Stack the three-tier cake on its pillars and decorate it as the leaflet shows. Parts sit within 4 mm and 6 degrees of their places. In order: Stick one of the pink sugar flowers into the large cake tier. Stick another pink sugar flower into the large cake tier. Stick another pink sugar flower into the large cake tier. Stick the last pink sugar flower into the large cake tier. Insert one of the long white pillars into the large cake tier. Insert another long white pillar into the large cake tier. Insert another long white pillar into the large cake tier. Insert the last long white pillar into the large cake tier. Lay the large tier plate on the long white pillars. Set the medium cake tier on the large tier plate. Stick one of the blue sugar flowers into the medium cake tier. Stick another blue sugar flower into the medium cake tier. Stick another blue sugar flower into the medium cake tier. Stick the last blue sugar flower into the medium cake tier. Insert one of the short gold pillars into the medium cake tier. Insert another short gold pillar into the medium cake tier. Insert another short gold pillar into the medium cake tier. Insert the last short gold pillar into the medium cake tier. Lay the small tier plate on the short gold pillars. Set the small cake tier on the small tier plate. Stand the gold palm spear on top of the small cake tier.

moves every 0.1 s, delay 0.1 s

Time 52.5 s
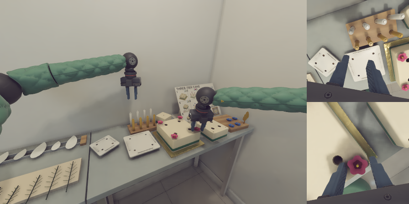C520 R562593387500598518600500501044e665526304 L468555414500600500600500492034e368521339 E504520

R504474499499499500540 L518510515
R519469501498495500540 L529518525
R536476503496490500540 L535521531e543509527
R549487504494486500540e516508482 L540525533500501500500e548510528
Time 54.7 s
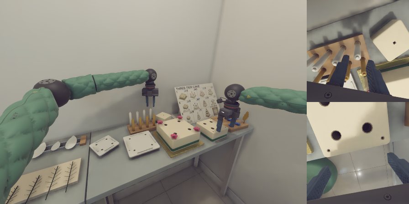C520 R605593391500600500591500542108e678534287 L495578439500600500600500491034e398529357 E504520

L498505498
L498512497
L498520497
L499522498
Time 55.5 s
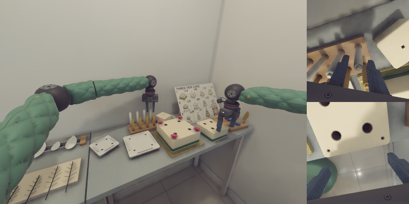C520 R605593391500600500591500542108e678534287 L495589438500600500600500491034e396535358 E504520

hold
L499499499500500500477
hold
hold
hold
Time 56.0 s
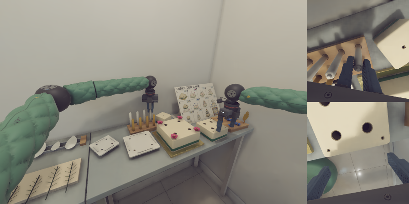C520 R605593391500600500591500542108e678534287 L495589439500600500600500491015e396535358 E504520

hold
L499498499500500500495
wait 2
L499486499e509495502
L499472499
L501457497
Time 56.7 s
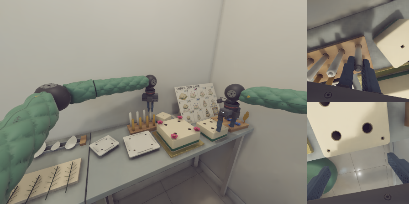C520 R605593391500600500591500542108e678534287 L495584438500600500600500491015e397532357 E504520

L502449496e514482500
L507444492e516478499
L513445486e518478499
L522452478e520481500
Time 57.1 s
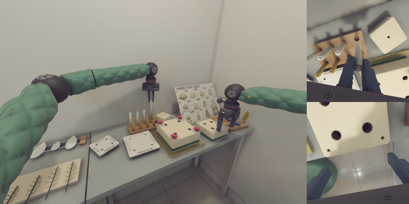C520 R605593391500600500591500542108e678534287 L498562436500600500600500491015e400522356 E504520

L529461472e522484501
L534472467e522488502
L538482463e523491503
L541490460e524494504
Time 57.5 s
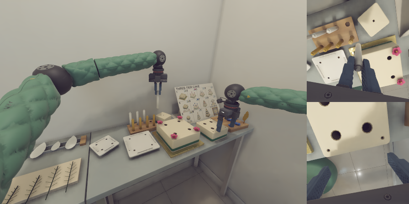C520 R605593391500600500591500542108e677534287 L512551423500600500600500491015e406514355 E504520

L541495460e525497505
L541501460e526500506
L541506460e527502506
L540512461e527504506
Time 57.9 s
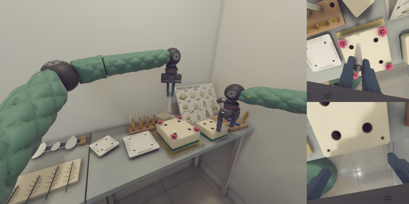C520 R605594391500600500591500542108e677535287 L529551407499600500600501491015e414512356 E504520

L539515462e528506507
R499498499 L534517467e526508507
L529518471e523509507
L517517481
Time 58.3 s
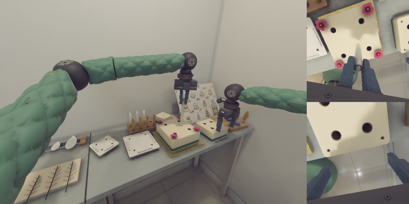C520 R604593391500600500591500542108e677534287 L544558393499600500600501491015e423512358 E504520

L508514489
L502509496
L500502498
hold
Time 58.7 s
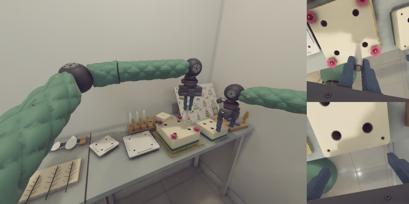C520 R604594391500600500591500542108e677534287 L547563391500600500600500491015e424514359 E504520

hold
hold
hold
L507504499
